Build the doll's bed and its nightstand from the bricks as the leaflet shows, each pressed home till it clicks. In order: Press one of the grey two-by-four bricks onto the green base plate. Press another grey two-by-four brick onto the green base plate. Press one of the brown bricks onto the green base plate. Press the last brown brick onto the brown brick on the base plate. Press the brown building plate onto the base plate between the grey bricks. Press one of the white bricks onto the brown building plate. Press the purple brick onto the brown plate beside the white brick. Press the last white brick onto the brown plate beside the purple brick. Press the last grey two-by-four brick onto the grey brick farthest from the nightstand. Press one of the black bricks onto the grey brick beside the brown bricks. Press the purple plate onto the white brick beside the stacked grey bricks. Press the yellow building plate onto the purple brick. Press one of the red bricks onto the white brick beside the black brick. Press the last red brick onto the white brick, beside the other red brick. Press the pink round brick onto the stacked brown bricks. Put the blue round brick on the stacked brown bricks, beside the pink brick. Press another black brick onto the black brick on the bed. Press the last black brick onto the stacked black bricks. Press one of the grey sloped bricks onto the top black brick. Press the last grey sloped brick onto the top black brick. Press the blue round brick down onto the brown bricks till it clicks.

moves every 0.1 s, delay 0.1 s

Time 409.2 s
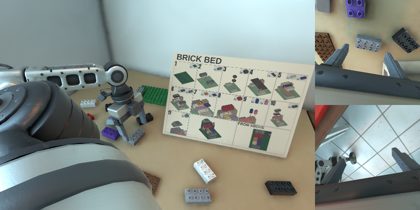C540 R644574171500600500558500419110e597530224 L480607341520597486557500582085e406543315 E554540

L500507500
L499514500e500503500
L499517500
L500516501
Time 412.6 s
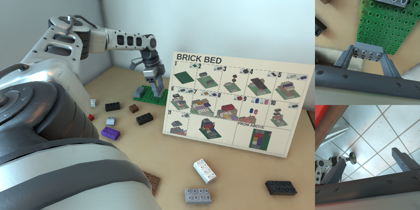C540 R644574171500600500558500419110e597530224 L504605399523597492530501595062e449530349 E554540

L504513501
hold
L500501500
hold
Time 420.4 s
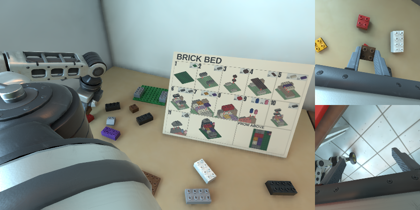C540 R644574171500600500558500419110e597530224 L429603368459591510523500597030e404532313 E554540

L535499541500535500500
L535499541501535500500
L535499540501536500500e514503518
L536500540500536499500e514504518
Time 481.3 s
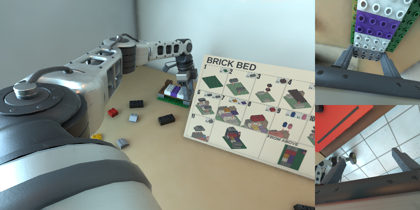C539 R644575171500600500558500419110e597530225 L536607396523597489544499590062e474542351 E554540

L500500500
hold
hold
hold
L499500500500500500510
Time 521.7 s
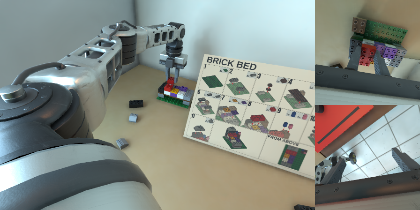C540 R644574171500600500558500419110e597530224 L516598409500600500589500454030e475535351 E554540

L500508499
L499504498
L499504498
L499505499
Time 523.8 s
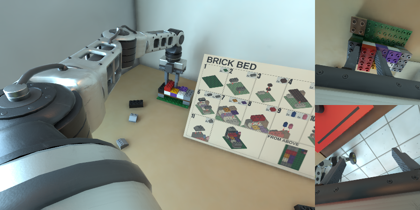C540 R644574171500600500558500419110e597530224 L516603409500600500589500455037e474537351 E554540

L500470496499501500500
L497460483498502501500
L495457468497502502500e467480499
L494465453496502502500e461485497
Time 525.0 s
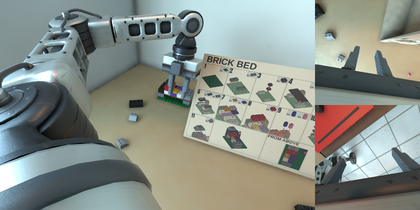C540 R644574171500600500558500419110e597530224 L517580350491599487584500446037e451529349 E554540

L516511436494503504500e526497505
L519513437494503504500
L521514438494503503500
L523515439494503503500
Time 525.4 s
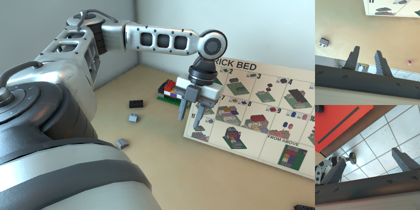C540 R644574171500600500558500419110e597530224 L524585323485597480581501442037e464529351 E554540

L525516440494503503500
L527517441494503503500e557508494
L529517443495503503500e560507488
L532519445495503503500
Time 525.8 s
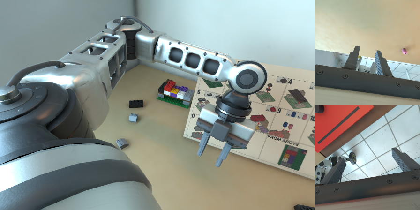C540 R644574171500600500558500419110e597530224 L535592298479594474578501438037e489533349 E554540

L534520447495503503500
L534520450496502502500
L533521456497502501500
L527520467497501501500
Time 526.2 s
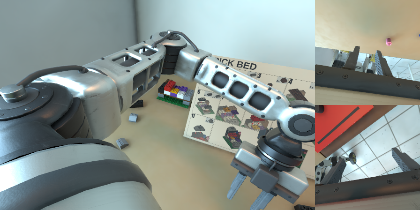C540 R644574171500600500558500419110e597530224 L547599278474592470576501435037e507538341 E554540

L519517478
L510510488499500500500
hold
hold
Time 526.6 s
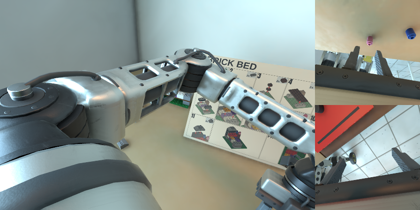C540 R644574171500600500558500419110e597530224 L555606268472591469575500434037e517543332 E554540

hold
L501507501
L501514501e501504498
L501517501
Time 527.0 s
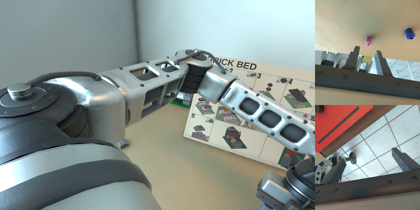C540 R644574171500600500558500419110e597530224 L556608268472591468575500434037e518544332 E554540

L500516501
L500512500
L500507499
L500503500
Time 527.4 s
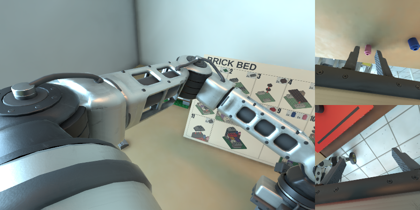C540 R644574171500600500558500418110e597530224 L556614268472591468575500434037e518547331 E554540

hold
L500500501500500500463
L500500500
hold
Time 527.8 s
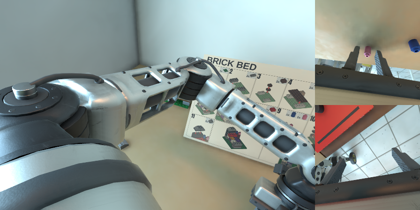C540 R644574171500600500558500419110e597530224 L556615268472591468575500434035e518547331 E554540

hold
hold
hold
L499486503500502500500
L496472508500504500500
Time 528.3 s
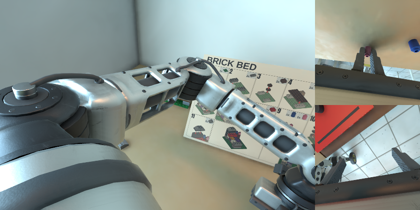C540 R644574171500600500558500419110e597530224 L555614268472591468574500433014e518547331 E554540

L490462519500508500500
L485458531500512500500
L482458540500515501500e478473519
L480461545500517501500
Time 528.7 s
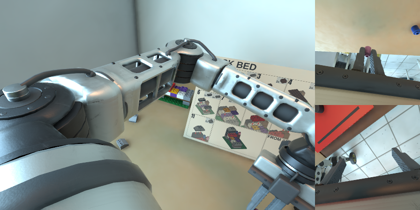C540 R644574171500600500558500419110e597530224 L551597279469591473564499424014e513539336 E554540

L480463548500519501500
L480466550500519501500
L481469553500520501500e473478512
L481471555500521501500e474467508
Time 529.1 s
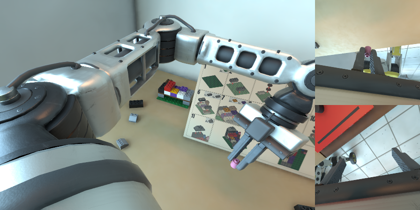C540 R644574171500600500558500419110e597530224 L542581300462591482541499409014e502530344 E554540

L482473556501521501500e474460504
L482475557501521500500e474460501
L483477558500522500500e475466499
L484479559500523501500e477472497
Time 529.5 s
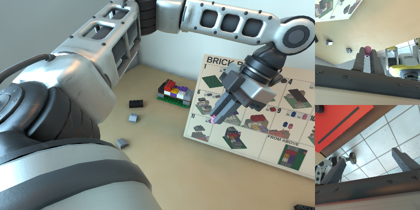C540 R644574171500600500558500419110e597530224 L535570324459591495511500401014e490515346 E554540

L485481561501523501500e478483499
L485483562501522500500e479494502
L485486562501522500500e480500503
L486490563501523500500e483502503
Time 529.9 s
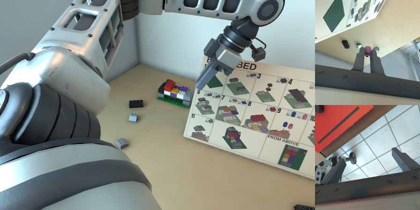C540 R644574171500600500558500419110e597530224 L528562350459591509478499403014e480507346 E554540

L488492564501523500500e485503503
L488496564501522500500e488505503
L488501564501522501500e492507503
L489505564501522501500
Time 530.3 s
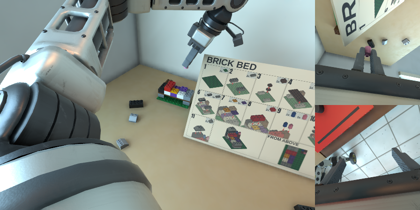C540 R644574171500600500558500419110e597530224 L523559377465591522447499415014e473508347 E554540

L490510564501521500500
L491517562501521500500
L493526558501520500500
L494533554501520500500
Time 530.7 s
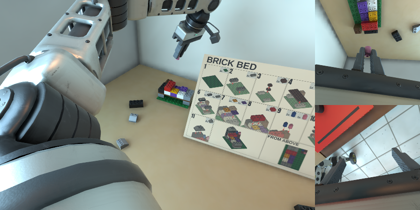C540 R644574171500600500558500419110e597530224 L519565404472591531424499436014e472513349 E554540

L495542546501519500500
L497549537502518499500
L499553526502516499500
L500552516501513500500e506522501
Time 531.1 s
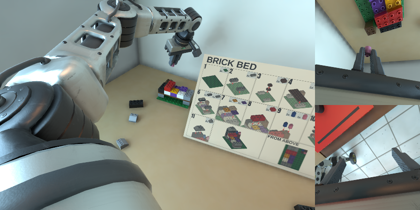C540 R644574171500600500558500419110e597530224 L517583422482591538409500458014e475523350 E554540

L501543507500509500500
L501531503501505500500
L500517501
L500506500
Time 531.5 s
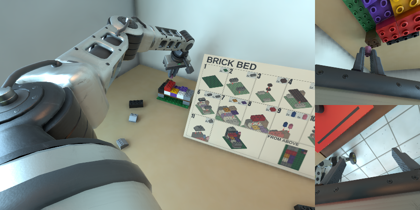C540 R644574171500600500558500419110e597530224 L517600425486591540405500469014e478531351 E554540

hold
hold
L499503500
L499506500
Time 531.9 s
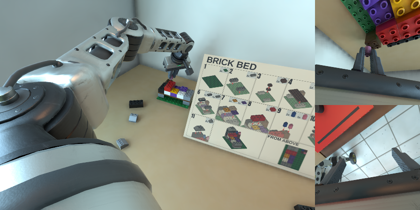C540 R644574171500600500558500419110e597530224 L517601424487590541405500469014e478532351 E554540

L500506500
L501505500
hold
L500503500
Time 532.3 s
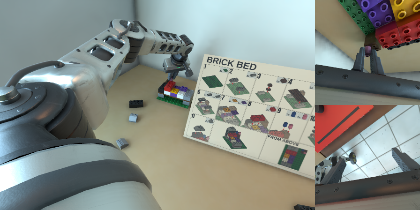C540 R644574171500600500558500419110e597530224 L517603425487590541405500469014e478533351 E554540

L500505500
L500506500
L500505501
L500504500
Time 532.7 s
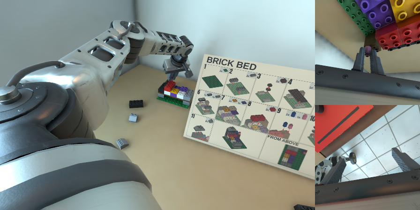C540 R644574171500600500558500419110e597530225 L517603425487590541405500469014e478533351 E554540

L500502500
L500501500
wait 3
L500502500
L500505500
L500507501
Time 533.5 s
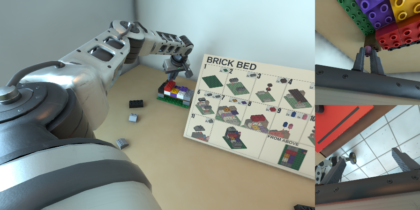C540 R644574171500600500558500419110e597530224 L517603425487590541405500469014e478533351 E554540

L500508501
L500507501
L500504500
L500501499
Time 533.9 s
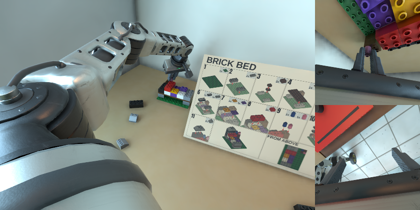C540 R644574171500600500558500419110e597530225 L517603425486590541405500469014e479534351 E554540

hold
hold
L500502500
L500503500
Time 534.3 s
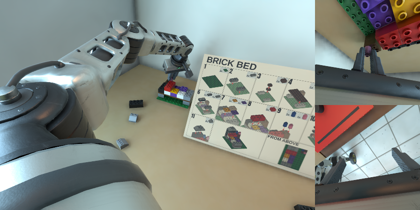C540 R644574171500600500558500419110e597530224 L517603425487590541405500469014e478533351 E554540

L500507501
L499510501
L499511501
L499510501
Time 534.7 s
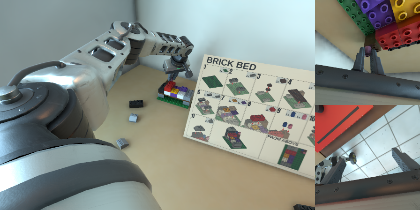C540 R644574171500600500558500419110e597530225 L517603425487590541405500469014e479534351 E554540

L500506500
L500502499
L500501499
hold
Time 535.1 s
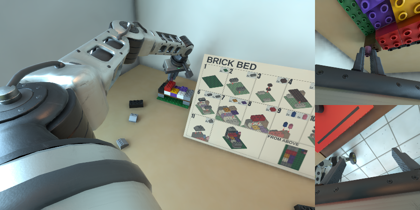C540 R644574171500600500558500419110e597530224 L517603424487590541405500469014e478533351 E554540

hold
L500501500499500500510
L500501500499500500507
hold
hold
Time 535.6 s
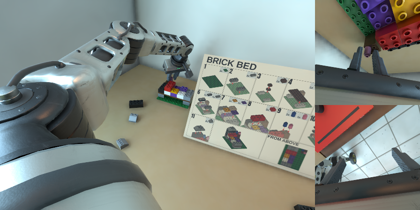C540 R644574171500600500558500419110e597530224 L517604424487591540405500469023e478534351 E554540

L500497500
L500486500
L500477501
L499483503
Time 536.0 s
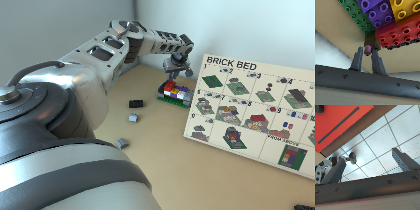C540 R644574171500600500558500419110e597530224 L517601424487591540405500469021e477532351 E554540

L498494506
hold
hold
L500500500
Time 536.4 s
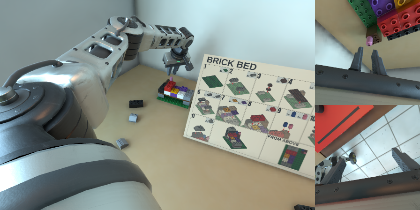C540 R644574171500600500558500419110e597530224 L517597426487591540405500469021e478531351 E554540

L500500500500500500479
hold
hold
hold
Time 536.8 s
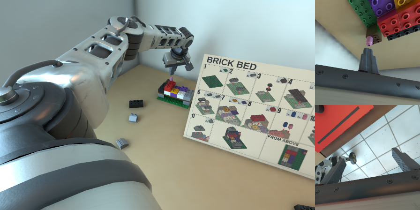C540 R644574171500600500558500419110e597530224 L517597426487591540405500469000e478531351 E554540

L500502500
L500505501
L500507501
L500506500e501500500
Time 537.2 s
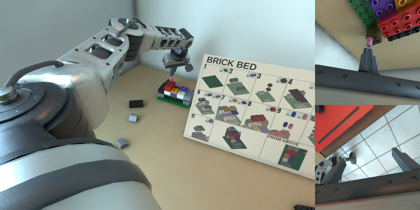C540 R644574171500600500558500419110e597530224 L517598426487591540405500469000e478532351 E554540

L499506500e502500501
L500506501e502501500
L500508501
hold
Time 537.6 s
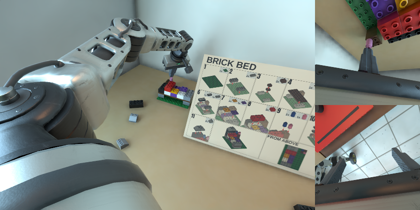C540 R644574171500600500558500419110e597530225 L517599427487590540405500469000e479532351 E554540

L499503500
L500495500
L500491500500500500522
hold
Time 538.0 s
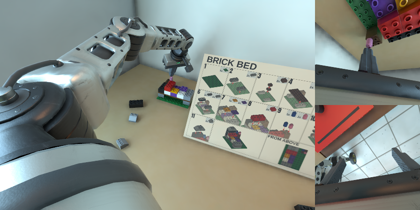C540 R644574171500600500558500419110e597530224 L517597426487591540405500469000e478531351 E554540

hold
L500500500
hold
hold
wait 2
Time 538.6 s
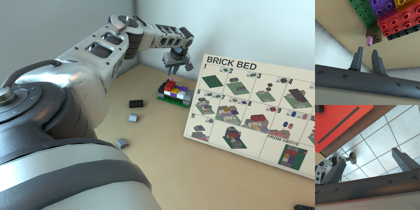C540 R644574171500600500558500419110e597530224 L517597426487591540405500469022e478530351 E554540

L500498500500500500516
L500486499499500499500
L501471498497499499500
L502456495496498499500
L504446491496497499500
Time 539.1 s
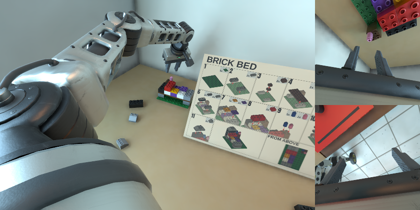C540 R644574171500600500558500419110e597530224 L517590426487591538405500468038e477528351 E554540

L505442485495496498500e500473497
L507443479494496498500e501472495
L510446472494496498500
L513451466494496498500
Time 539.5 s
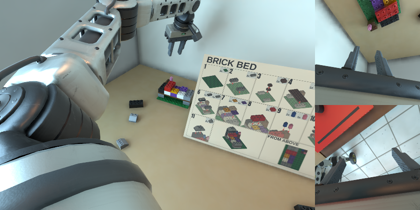C540 R644574171500600500558500419110e597530224 L519566419488594531407500463038e477517349 E554540

L516457458493496497500
L518464452493496497500
L520472447493495497500e495484495
L522480444493495497500e497486496
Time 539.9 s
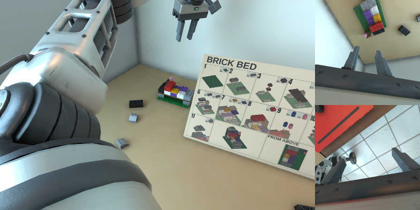C540 R644574171500600500558500419110e597530224 L525546402491597522409501458038e474509347 E554540

L523487441493495497500e498491497
L523494440492495496500e499494498
L524500440492495496500
L524504439492495496500
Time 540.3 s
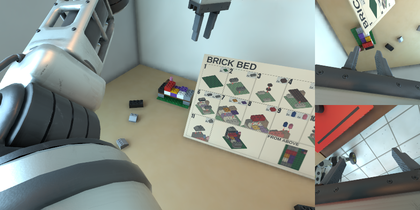C540 R644574171500600500558500419110e597530224 L535540377494599512413501452038e473504346 E554540

L524508439492495496500
L524511440492495496500e507500499
L524515440492495495500e509499499
L524518440493495495500e510500499
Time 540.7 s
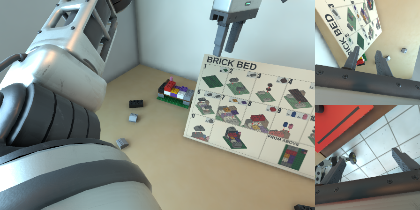C540 R644574171500600500558500419110e597530224 L545542351499600501416500445038e475504345 E554540

L523521441493495495500e513502499
L523523442492495495500e516504499
L523525443492495495500e519505499
L523527444493496495500e522505498
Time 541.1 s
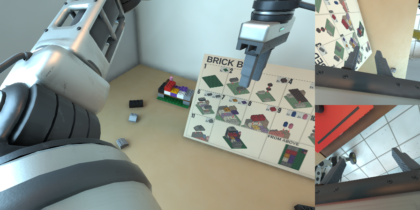C540 R644574171500600500558500419110e597530224 L554550326507599492421500439038e480504345 E554540

L522529444493496495500e524507497
L522531445493495494500e526507495
L521533447494495494500e528508493
L521535449494496495500e531509491
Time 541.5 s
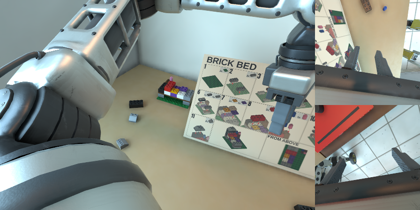C540 R644574171500600500558500419110e597530224 L564562302515598484425500434038e491506343 E554540

L520538450494496495500e533513490
L519540452494496495500e534513487
L518544454494496495500
L517546458495496495500
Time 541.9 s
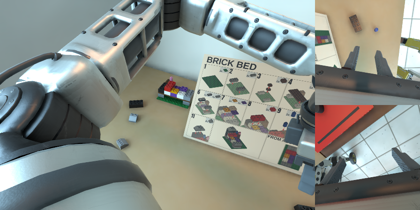C540 R644574171500600500558500419110e597530224 L572578281522595478429500430038e505510338 E554540

L514548464495497495500
L510547472496497496500
L506540482496498497500
L504531490497498498500e510518494
